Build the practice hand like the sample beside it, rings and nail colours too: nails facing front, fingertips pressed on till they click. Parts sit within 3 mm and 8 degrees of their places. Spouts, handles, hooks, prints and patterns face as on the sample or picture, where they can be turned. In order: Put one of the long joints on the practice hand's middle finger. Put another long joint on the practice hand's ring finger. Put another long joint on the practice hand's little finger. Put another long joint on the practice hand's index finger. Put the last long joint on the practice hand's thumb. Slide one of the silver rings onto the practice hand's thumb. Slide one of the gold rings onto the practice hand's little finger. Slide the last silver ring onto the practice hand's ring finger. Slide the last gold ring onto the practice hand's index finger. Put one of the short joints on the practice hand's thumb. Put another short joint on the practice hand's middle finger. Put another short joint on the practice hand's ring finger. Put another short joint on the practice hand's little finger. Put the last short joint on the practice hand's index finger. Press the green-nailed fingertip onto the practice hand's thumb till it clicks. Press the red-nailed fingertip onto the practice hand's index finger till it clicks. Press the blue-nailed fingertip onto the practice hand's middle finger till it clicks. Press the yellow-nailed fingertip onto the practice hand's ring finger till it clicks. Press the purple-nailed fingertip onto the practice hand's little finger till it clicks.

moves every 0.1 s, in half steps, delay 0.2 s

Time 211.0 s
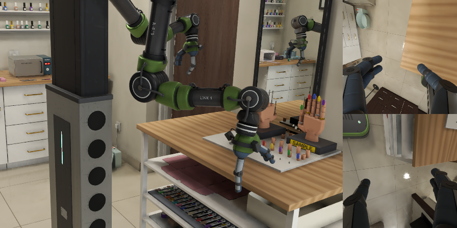C515 R568621546535590527571456555126t500425646i512574647m488574647e485562584 L523580786472592526560538430076t500547646i512454647m488454647e476535715

R421498518504500496500 L430478503502452496500
R423498518504500496500 L430478501499450494500
R425498518504500496500 L429478497499450494500
R427498518504498496500 L429478495499450494500
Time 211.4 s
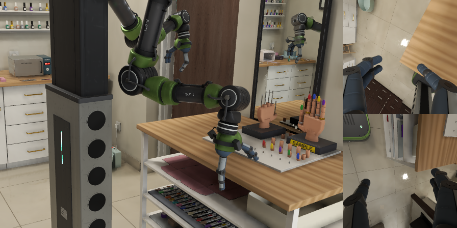C515 R556620548537588529569453554126t500425646i512574647m488574647e477559593 L512577787468593520577537449076t500547646i512454647m488454647e470539714

R435498515 L433478491499452494500
R447498512502500498500 L434478489499452492500
R459500508 L444480488499458494500
R467500507 L457484488499466494500
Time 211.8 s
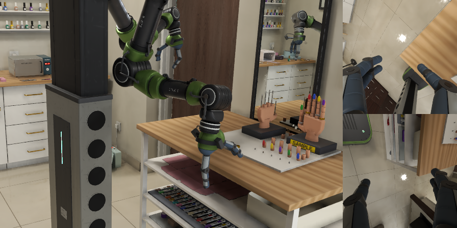C515 R545620551539587531568450554126t500425646i512574647m488574647e473554603 L501574787468594510590534471076t500547646i512454647m488454647e464543713

R476500504 L473488491500478496500
R486500501
L493496495
hold
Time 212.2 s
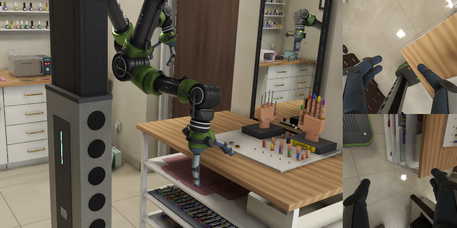C515 R540620553540586531568450553126t500425646i512574647m488574647e472552607 L495572785470595504594531488076t500547646i512454647m488454647e461545712

hold
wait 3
R497500494 L497496494
hold
hold
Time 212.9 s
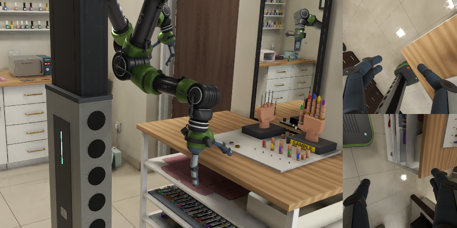C515 R540620553540587531568450553126t500425646i512574647m488574647e472552608 L494572785470595504595531489076t500547646i512454647m488454647e461545712

hold
hold
B500501497
B501502491
B503504481
